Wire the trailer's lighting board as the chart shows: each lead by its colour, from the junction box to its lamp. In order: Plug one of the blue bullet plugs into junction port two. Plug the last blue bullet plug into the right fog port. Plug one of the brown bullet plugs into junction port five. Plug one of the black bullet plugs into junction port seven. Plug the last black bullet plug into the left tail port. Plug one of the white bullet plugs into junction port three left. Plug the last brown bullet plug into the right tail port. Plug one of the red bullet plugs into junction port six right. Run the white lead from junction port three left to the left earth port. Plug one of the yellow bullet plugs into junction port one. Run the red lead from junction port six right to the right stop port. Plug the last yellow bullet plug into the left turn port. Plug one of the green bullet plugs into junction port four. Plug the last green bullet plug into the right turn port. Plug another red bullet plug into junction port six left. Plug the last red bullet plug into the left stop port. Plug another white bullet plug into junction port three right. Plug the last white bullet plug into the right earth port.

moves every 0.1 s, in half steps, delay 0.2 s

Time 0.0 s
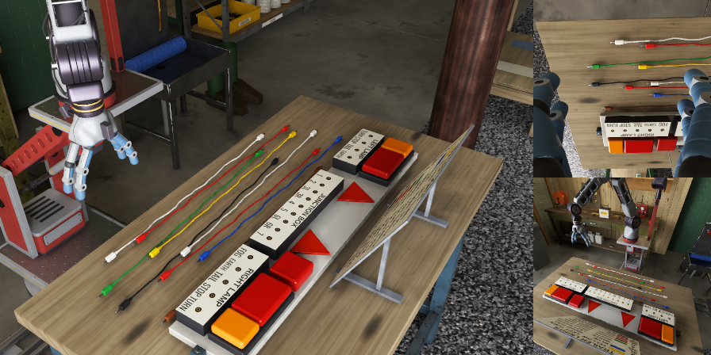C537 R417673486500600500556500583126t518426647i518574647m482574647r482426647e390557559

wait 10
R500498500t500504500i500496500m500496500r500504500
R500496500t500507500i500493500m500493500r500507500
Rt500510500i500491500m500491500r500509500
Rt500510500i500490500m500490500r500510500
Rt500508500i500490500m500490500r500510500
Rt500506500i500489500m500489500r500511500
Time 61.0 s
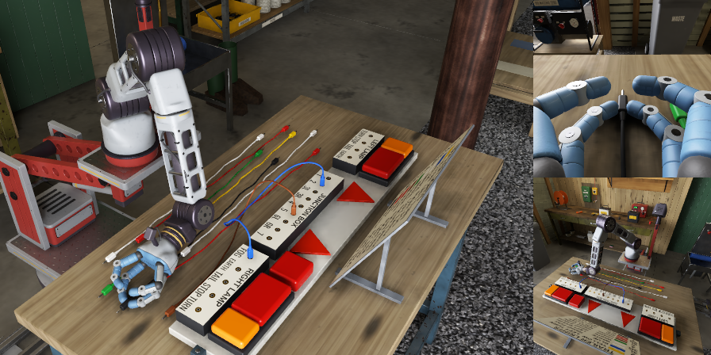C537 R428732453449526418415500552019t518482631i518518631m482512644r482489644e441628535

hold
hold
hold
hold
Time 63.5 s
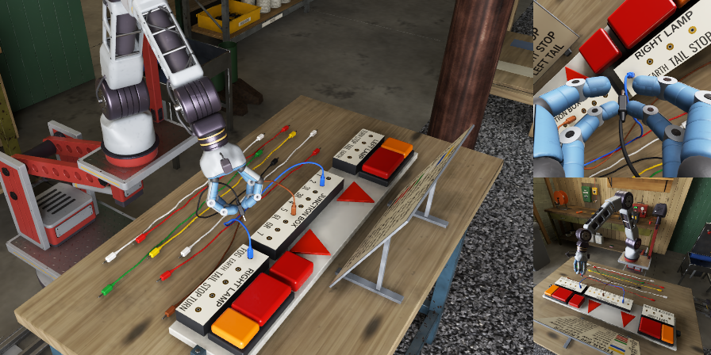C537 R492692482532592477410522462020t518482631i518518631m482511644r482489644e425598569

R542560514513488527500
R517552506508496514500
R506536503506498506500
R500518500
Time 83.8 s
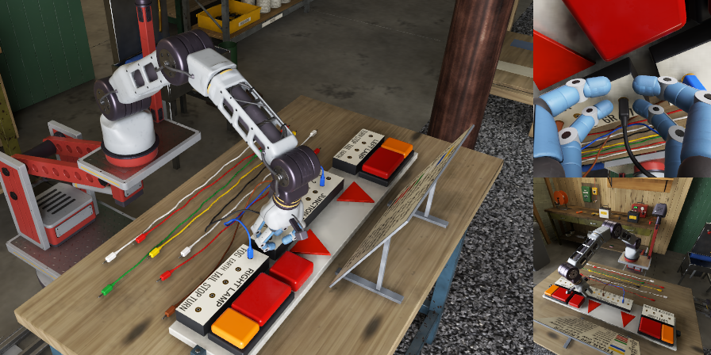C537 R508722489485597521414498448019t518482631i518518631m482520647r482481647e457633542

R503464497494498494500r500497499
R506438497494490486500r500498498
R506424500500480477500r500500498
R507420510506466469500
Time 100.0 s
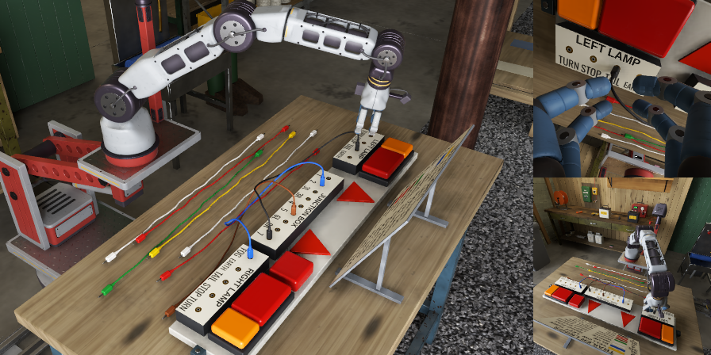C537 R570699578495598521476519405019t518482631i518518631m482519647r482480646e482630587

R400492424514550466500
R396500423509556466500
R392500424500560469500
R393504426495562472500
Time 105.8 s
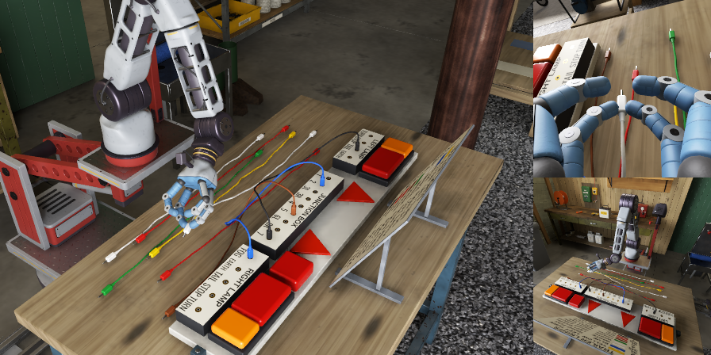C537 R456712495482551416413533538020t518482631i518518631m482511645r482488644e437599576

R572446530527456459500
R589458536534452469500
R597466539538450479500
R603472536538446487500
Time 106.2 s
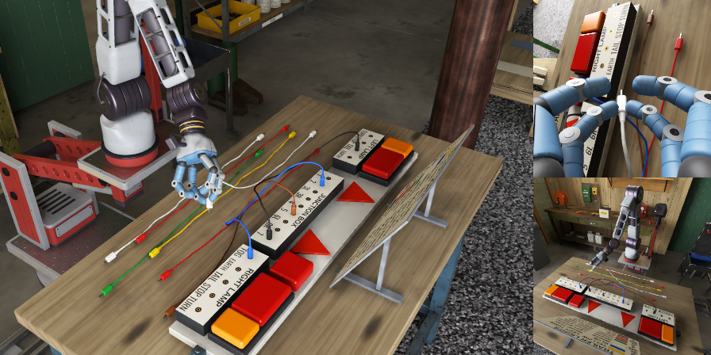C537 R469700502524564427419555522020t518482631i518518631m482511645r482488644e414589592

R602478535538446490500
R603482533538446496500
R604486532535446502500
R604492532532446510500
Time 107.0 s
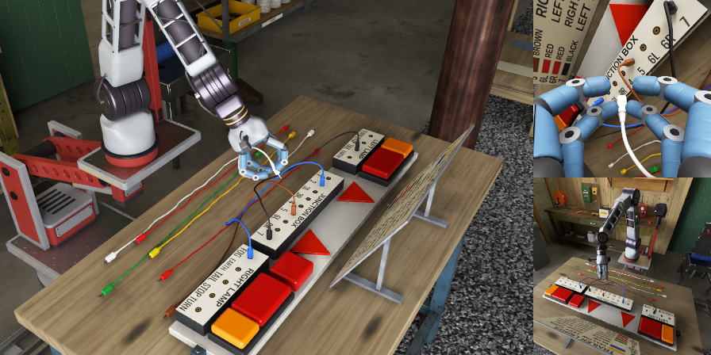C537 R509693519550587497414549488020t518482631i518518631m482511645r482488644e421592583

R597514539511454542500
R592526539505460548500
R580540536503466551500
R559556526501474544500
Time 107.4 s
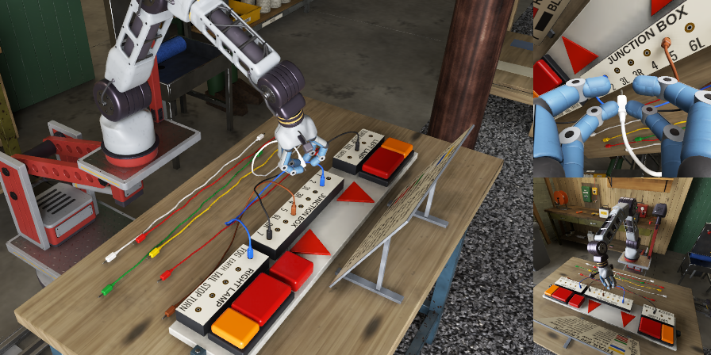C537 R528695528521596520411527462020t518482631i518518631m482511645r482488644e442603572

R535562516501484533500
R513554504503494520500
R504540501
R500520500503500503500
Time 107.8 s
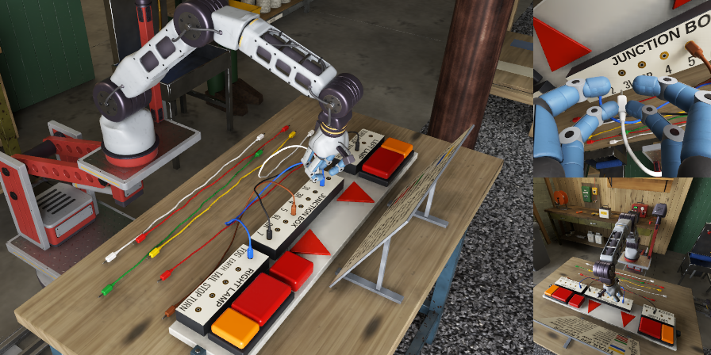C537 R538706532489597521414502448020t518482631i518518631m482511645r482488644e465621567

hold
hold
hold
hold
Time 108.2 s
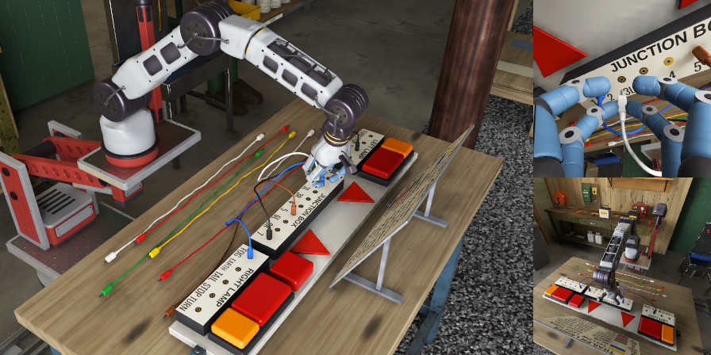C537 R538710532487596523414500448020t518482631i518518631m482511645r482488644e469625565

R500512500500500503500
R503526500500500506500
R503532500500500506500
R501528501
R500526500
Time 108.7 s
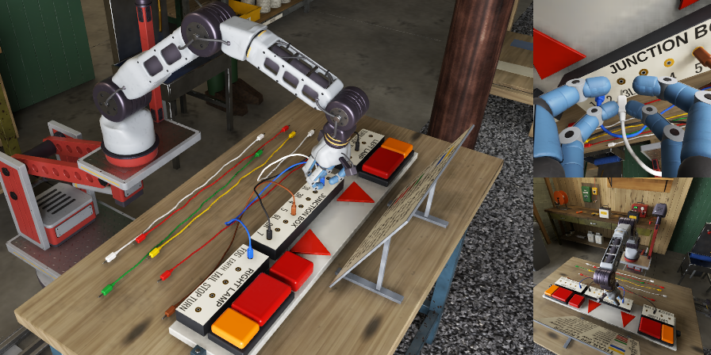C537 R538713532485596523414499448020t518482631i518518631m482511645r482488644e470627565

R500526500
R499526501
R497530503
R499530501
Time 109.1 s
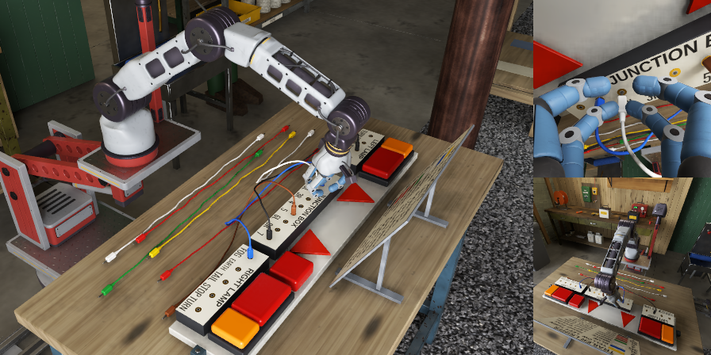C537 R538718532484596522414498448020t518482631i518518631m482511644r482489644e471629564

R499530501
R499524504
hold
R499512501
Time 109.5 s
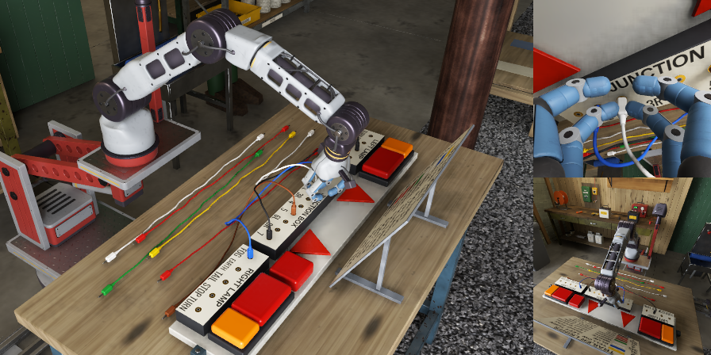C537 R538721533484596523414498448020t518482631i518518631m482511643r482489642e472630564

R499506501
R499504501
hold
hold
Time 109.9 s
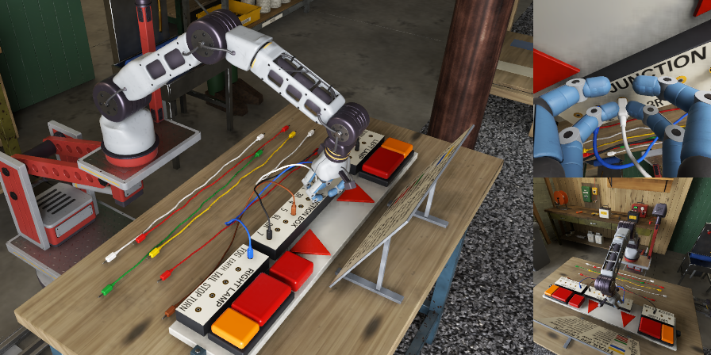C537 R538721533484596523414498448020t518482631i518518631m482511643r482489642e472630564

Rm500500498r500500498
Rm500509498r500491498
hold
R500504500m500509498r500491497
Rm500506502r500493503
Rm500501504r500500504
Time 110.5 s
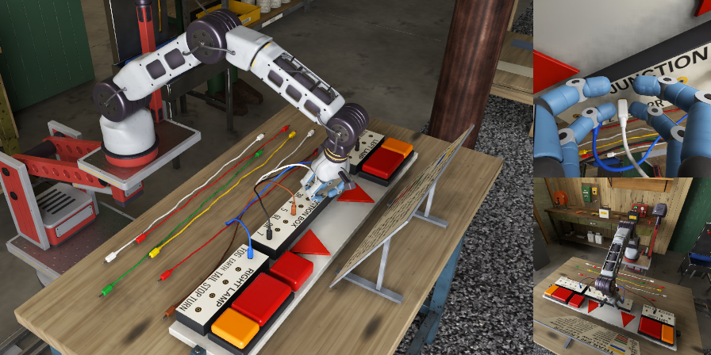C537 R538722533484596523414498448020t518482631i518518631m482517642r482483640e472630564

Rm500497503r500504503
Rm500497503r500503503
Rr500501503
hold
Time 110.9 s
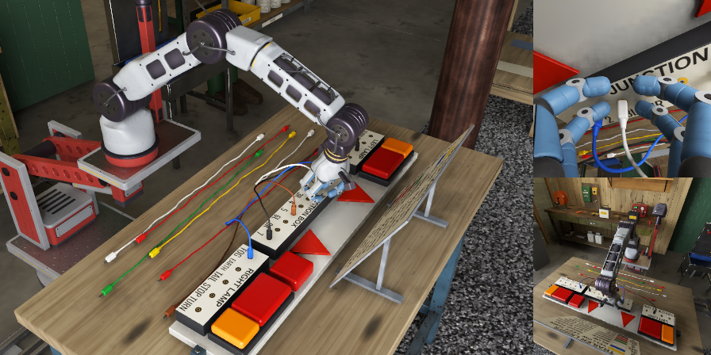C537 R538722533484596522414498448020t518482631i518518631m482521644r482480643e472630564

hold
R501478499499500499500
R503454494496502493500
R500424489492502480500
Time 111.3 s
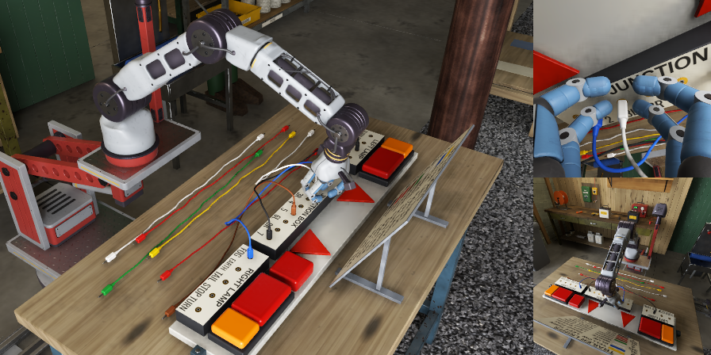C537 R538722533484596522414498448020t518482631i518518631m482520646r482480646e472630564

R492408480487502467500
R469400460480508457500
R447408440478514452500
R424430426473518453500
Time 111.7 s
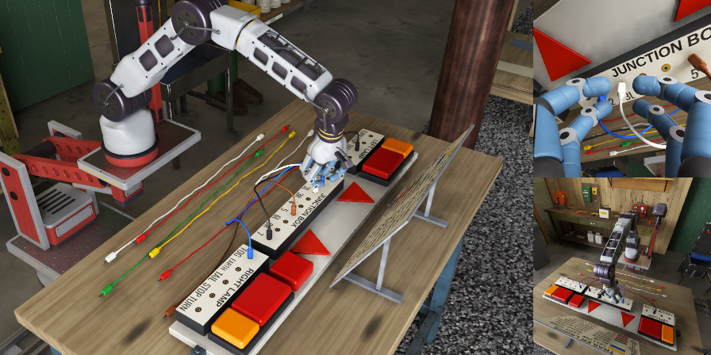C537 R538706529500599516414508449020t518482631i518518631m482519646r482480646e464620567

R411454416473522459500
R403474413470524464500
R400484413469526469500
R400492416466528474500
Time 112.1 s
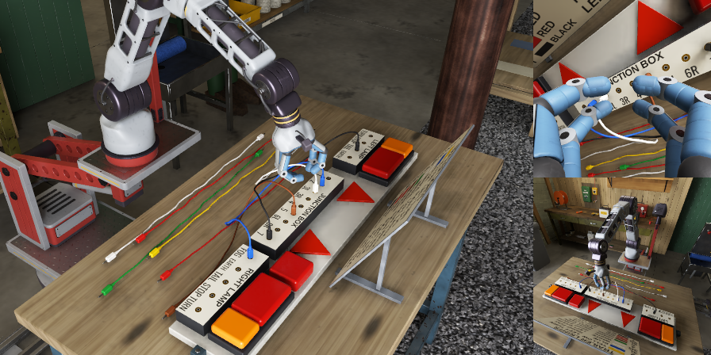C537 R523693513532595496414528458019t518482631i518518631m482519646r482480646e440601573

R401500415465528479500
R400504416461530483500
R400506416458530488500
R400510416458530494500
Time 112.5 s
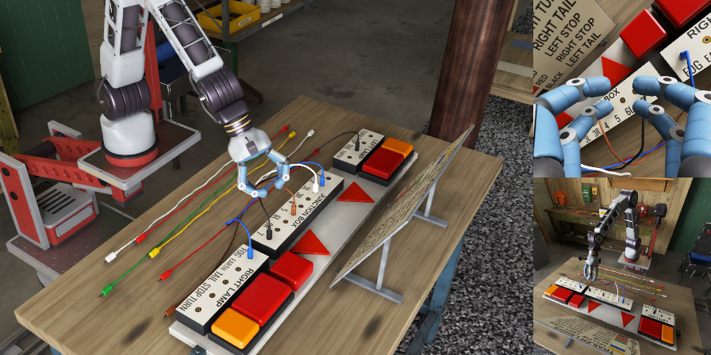C537 R503692495545583468412535467019t518482631i518518631m482519646r482480646e424594578

R401514415458530497500
R400520413458530500500
R396526409456530504500
R396534409456530510500
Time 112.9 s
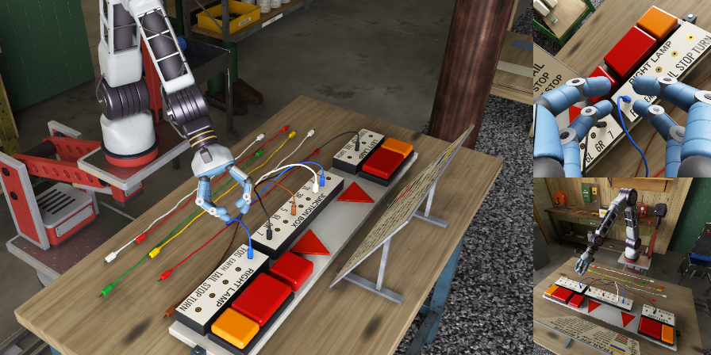C537 R483693477539567437408532476019t518482631i518518631m482519646r482480646e418593579

R403540410456530512500
R410558415457530520500
R423576425463528525500
R451590447472522528500
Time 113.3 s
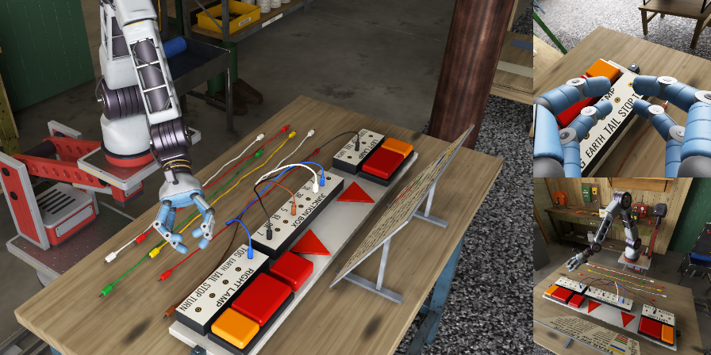C537 R462699458520545413403520488019t518482631i518518631m482519646r482480646e420597568

R479588473481514524500
R499572490490508516500
R501548496497502508500
R501526499
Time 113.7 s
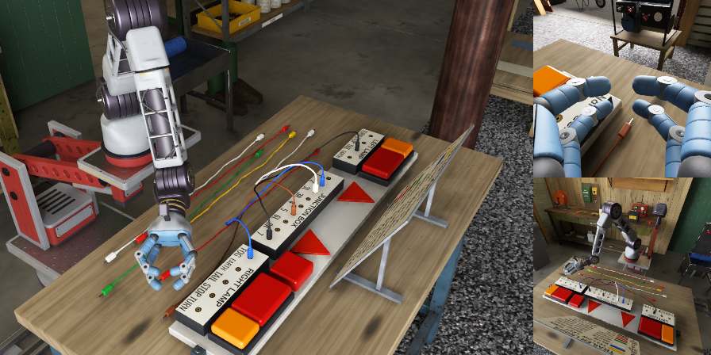C537 R452715448501531405400502499019t518482631i518518631m482519646r482480646e429611548

hold
hold
hold
R503514506
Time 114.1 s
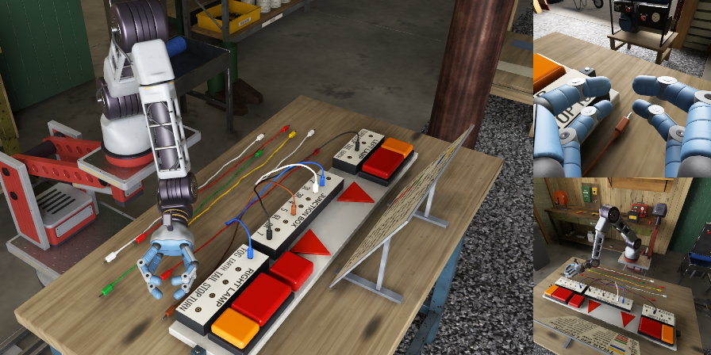C537 R452720448500531405400500500019t518482631i518518631m482519646r482480646e432616544

R506526511
R506536514
R504534513
R503534509
R501532504
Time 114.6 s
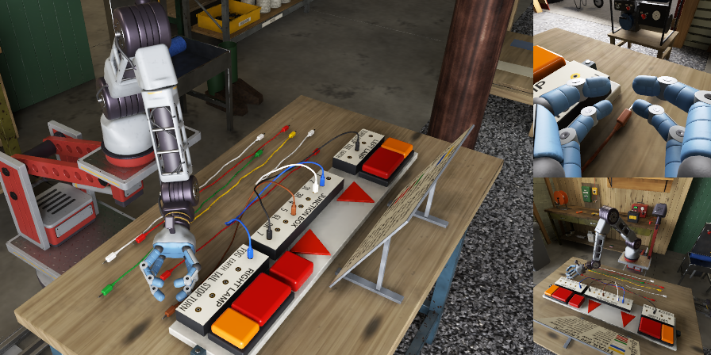C537 R453724450500531405400500500019t518482631i518518631m482519646r482480646e435618542

R500526500
R500516500
R499508501
R494502503
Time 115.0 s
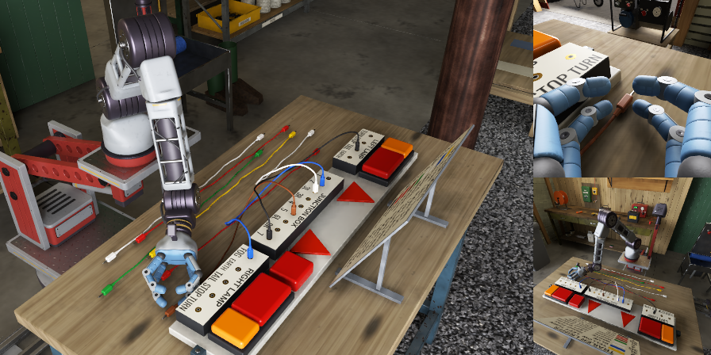C537 R453730451500531405400500500019t518482631i518518631m482519646r482480646e437622538

R487500507
R480498511
R474500514
R474500514
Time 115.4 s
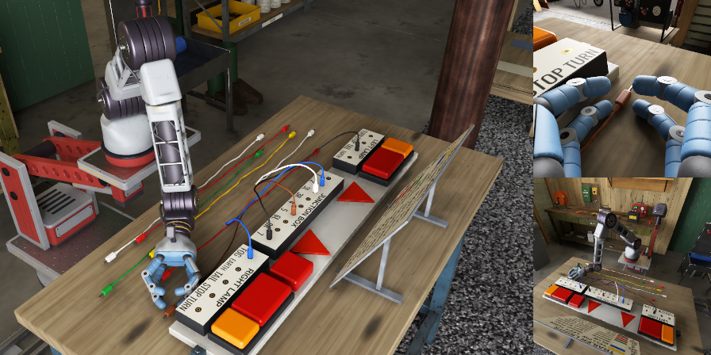C537 R452731451500531405400500500019t518482631i518518631m482519646r482480646e437623538

R482500510
R489496506
R496482501
R501470499
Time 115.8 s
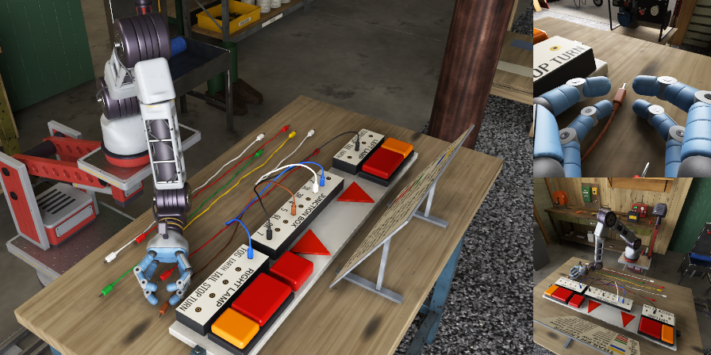C537 R447731454501531405400500499019t518482631i518518631m482519646r482480646e434622538

R504476499
R501490499
hold
R500500500500498500500
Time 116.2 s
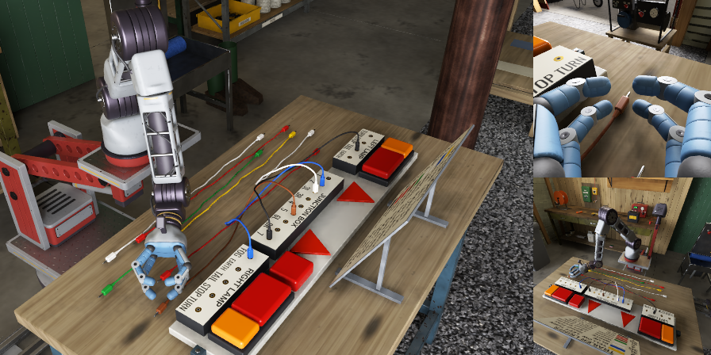C537 R447727454500531405400500500019t518482631i518518631m482519646r482480646e433618540

hold
hold
hold
R500498500500502500500
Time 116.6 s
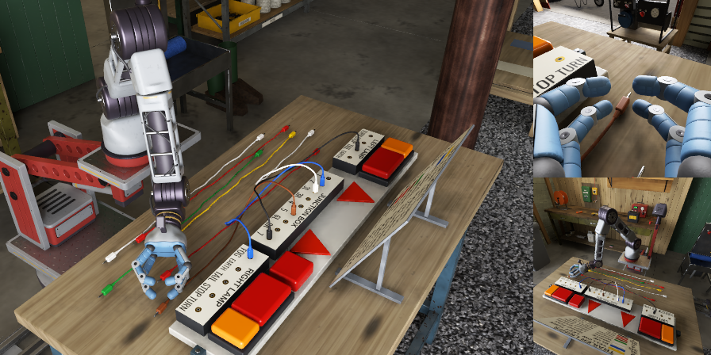C537 R447727454501531405400500499019t518482631i518518631m482519646r482480646e432618541

R503490497500508500500
R504480493497516500500
R506486492496520501500
R504498493496520501500
R506506494497520500500
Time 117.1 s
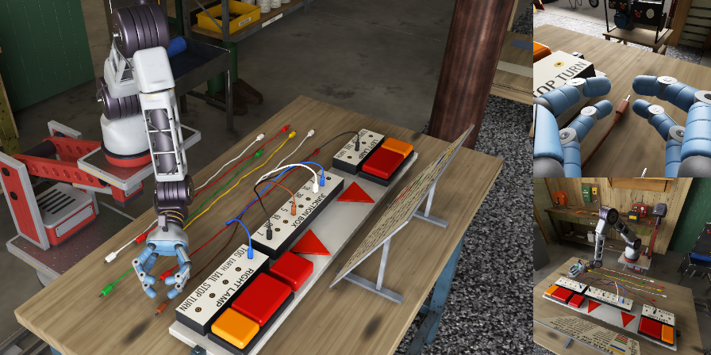C537 R447725453496530405400500504019t518482631i518518631m482519646r482480646e434618542

R504508493497522500500
R506508492496522501500
R506508492496520501500
R504518496
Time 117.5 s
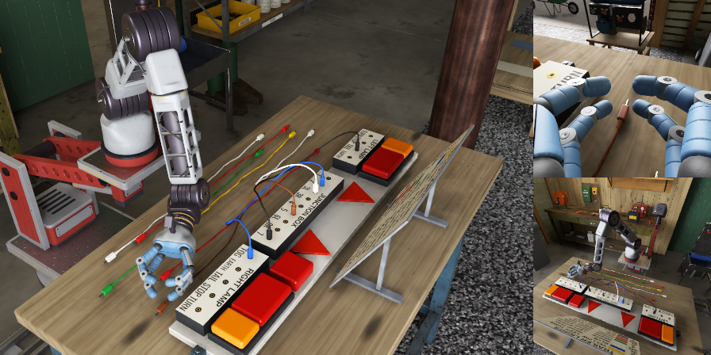C537 R448725452482528406402500518019t518482631i518518631m482519646r482480646e440621542

R501528499
R500528500
R500520500
R500512500
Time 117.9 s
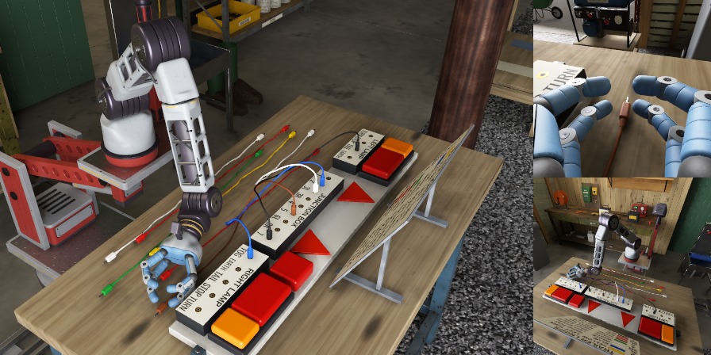C537 R448729451474526407404500527019t518482631i518518631m482519646r482480646e444625540

hold
hold
hold
Rm500483495r500517495
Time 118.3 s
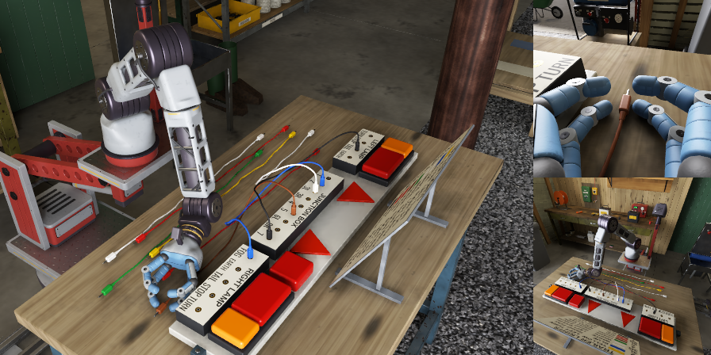C537 R448732451474526407404500527019t518482631i518518631m482519646r482480646e445628538

Rm500480492r500520492
Rm500481491r500519491
Rm500481490r500519490
hold
hold
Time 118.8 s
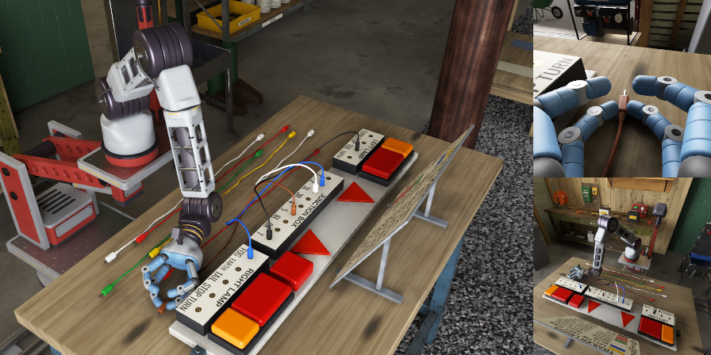C537 R448732451474526407404500527019t518482631i518518631m482512644r482489644e445628538

hold
hold
hold
R497482500501500496500
R494464500507496490500
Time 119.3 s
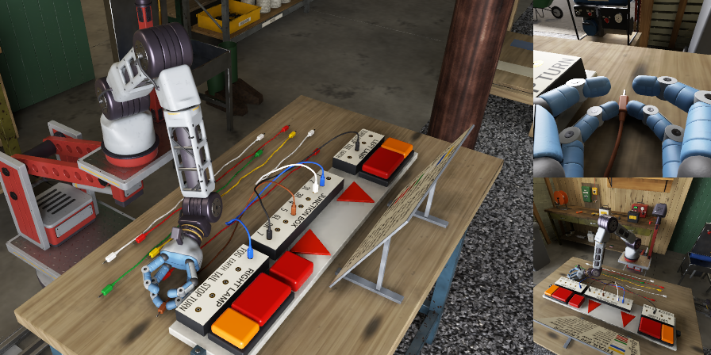C537 R448732451474526407404500527020t518482631i518518631m482512644r482489643e445628538

R490446499516490479500
R490442496527484470500
R487428496536478465500
R489420494543472463500
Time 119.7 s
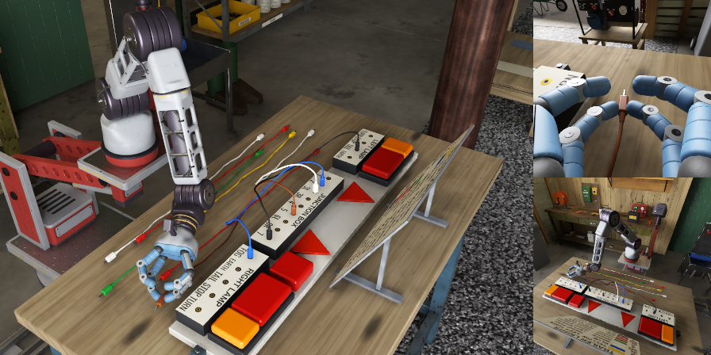C537 R447724451481535408403508523020t518482631i518518631m482512644r482489643e439620542

R493412496545468466500
R500410494547466473500
R514412494545460480500
R528420495544456485500
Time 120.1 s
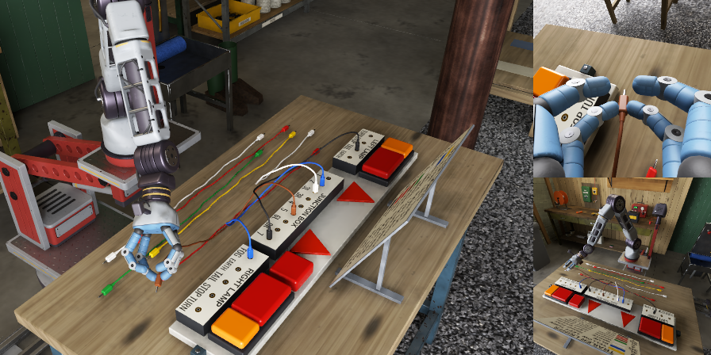C537 R447709450509562422404526509020t518482631i518518631m482512644r482489643e420602557

R545434495542454492500
R558450496541452499500
R566468496541452504500
R572480496541454510500
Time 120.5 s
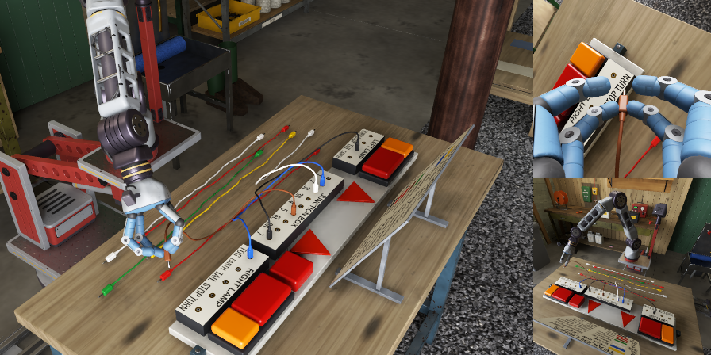C537 R454694450534580450406533489020t518482631i518518631m482512644r482489643e411598562

R576492498539456517500
R578502499538456521500
R576512500537458528500
R574522500535462533500
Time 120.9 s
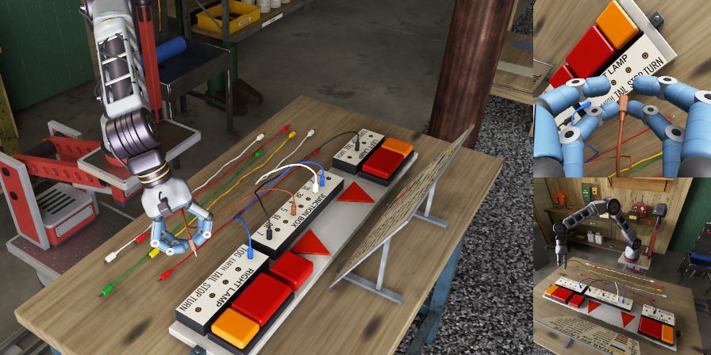C537 R468690451536592486410530469020t518482631i518518631m482512644r482489643e417607549

R561534502531470534500
R547544502527478533500
R533550502522484531500
R523560500520488526500
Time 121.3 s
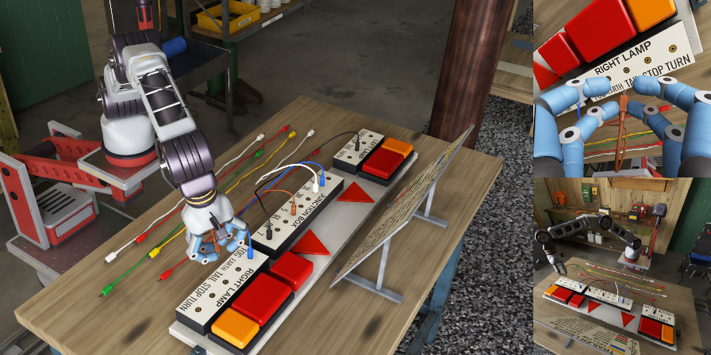C537 R481696452513598514414519453020t518482631i518518631m482512644r482489643e432628531

R511560500515494518500
R504550501510498510500
R501530501504500504500
R500514500
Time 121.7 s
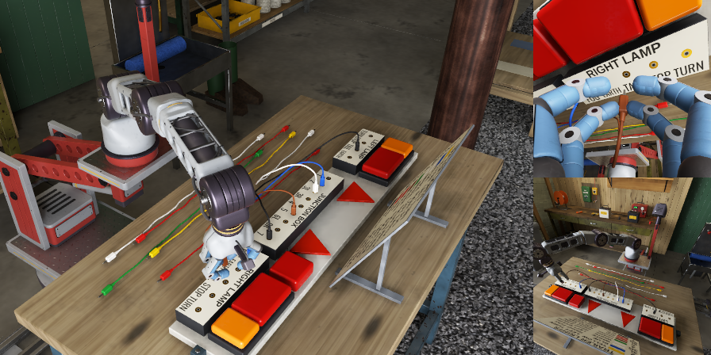C537 R484707453496596527415510449020t518482631i518518631m482512644r482489643e443654520

hold
hold
hold
R501512501503500503500
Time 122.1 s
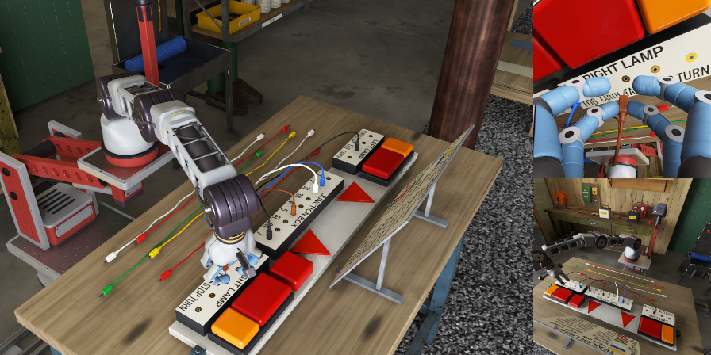C537 R484710453495596528415510449020t518482631i518518631m482512644r482489643e444657519

R503526500504500507500
R503534500
R500528500
R499522501
